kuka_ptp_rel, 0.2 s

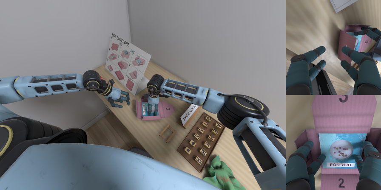R joints 74 4 -96 80 -106 79 58, 430 63 27, 3 2 -100, -94 -34 -3, 107, tips 18 -52 135, 19 71 129, -19 59 132, -19 -27 136. L joints 94 89 -114 136 -95 50 -21, 358 215 99, 19 -41 -89, 37 -81 46, 34, tips 19 26 131, 19 -25 131, -19 -25 131, -19 26 131. Torso joints 677. Base. Camera 119 23 586, 54 18 -82, 31 -95 0

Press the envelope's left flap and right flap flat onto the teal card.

R: GRIP(111.7)
R: SET_thumb({thumb_x 0.0, thumb_y -6.1, thumb_z -1.7})
L: PTP_REL {A1 0.01, A2 -0.08, A3 0.01, A4 -0.03, A5 0.00, A6 0.02, A7 0.07}
L: GRIP(34.5)
